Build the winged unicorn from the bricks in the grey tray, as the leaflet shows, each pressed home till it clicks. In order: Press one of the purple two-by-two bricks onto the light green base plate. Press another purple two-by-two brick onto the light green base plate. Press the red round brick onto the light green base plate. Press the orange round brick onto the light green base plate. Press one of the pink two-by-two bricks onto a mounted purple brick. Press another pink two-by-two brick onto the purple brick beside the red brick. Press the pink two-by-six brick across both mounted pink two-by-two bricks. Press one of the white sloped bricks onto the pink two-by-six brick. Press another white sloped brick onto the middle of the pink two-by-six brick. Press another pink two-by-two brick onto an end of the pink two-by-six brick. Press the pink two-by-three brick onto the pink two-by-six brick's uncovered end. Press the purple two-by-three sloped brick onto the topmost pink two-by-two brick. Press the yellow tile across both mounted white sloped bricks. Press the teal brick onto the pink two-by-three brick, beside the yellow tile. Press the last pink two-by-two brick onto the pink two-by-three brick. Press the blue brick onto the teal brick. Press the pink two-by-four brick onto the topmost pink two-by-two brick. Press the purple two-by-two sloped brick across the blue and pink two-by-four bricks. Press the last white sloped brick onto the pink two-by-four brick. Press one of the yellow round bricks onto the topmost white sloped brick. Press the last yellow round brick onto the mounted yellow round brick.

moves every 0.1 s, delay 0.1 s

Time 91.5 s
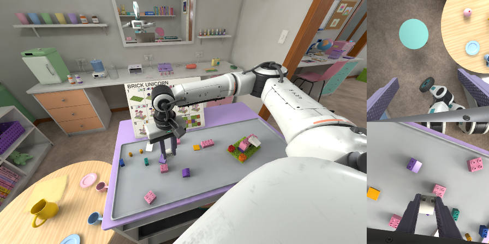C540 R488608332499600501411499455031e567533339 L368589193500600500493500600128e402552132 E463540

R564491520500497499500
R564492521500497499500
R565493521500497499500
R565493521500497499500
R564493521500497499500
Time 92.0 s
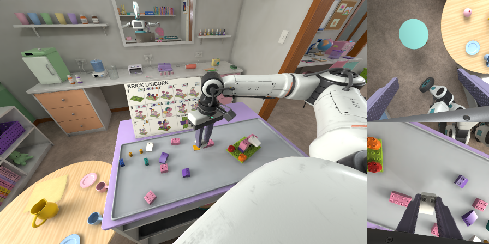C540 R523603343499600500414499449031e599535321 L368589193500600500493500600128e402552132 E463540

R564494521500497499500
R564495521500497499500
R564496521500497499500
R562497520501497499500e517508471
R554501517501497499500e511508479
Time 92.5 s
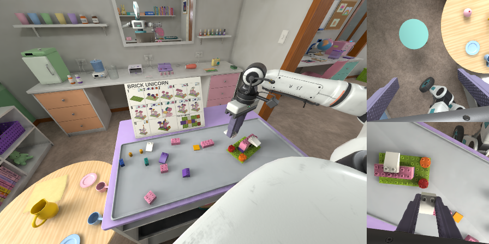C540 R558600354499600499417499445031e615538302 L368589193500600500493500600128e402552132 E463540

R543506514e508506484
R528510510500498499500
R514512505
R504508502
hold
